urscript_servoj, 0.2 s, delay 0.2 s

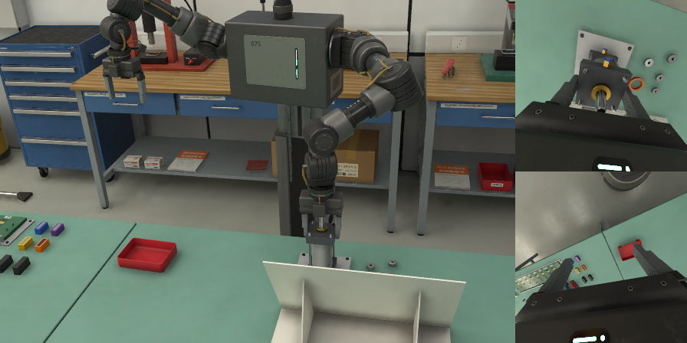R joints 145 43 -132 114 -75 34 150, 453 -358 428, 0 0 -100, 0 100 0, 110. L joints 95 36 -118 92 -65 3 -22, 545 307 140, 0 0 -100, -21 98 0, 75. Torso joints 801. Camera 1760 751 1018, -79 -41 -47, -43 90 -6
servoj([2.5317, 0.7561, -2.3068, 1.9881, -1.3121, 0.5924, 2.6266]) # right
rq_move(0) # right
servoj([1.6603, 0.6204, -2.0550, 1.6033, -1.1398, 0.0606, -0.3837]) # left
rq_move(82) # left
set_torso([0.801])

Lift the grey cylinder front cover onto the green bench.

servoj([2.5331, 0.7577, -2.3067, 1.9903, -1.3124, 0.5921, 2.6272]) # right
servoj([1.6837, 0.6256, -2.0469, 1.6200, -1.1611, 0.0725, -0.3747]) # left
rq_move(105) # left
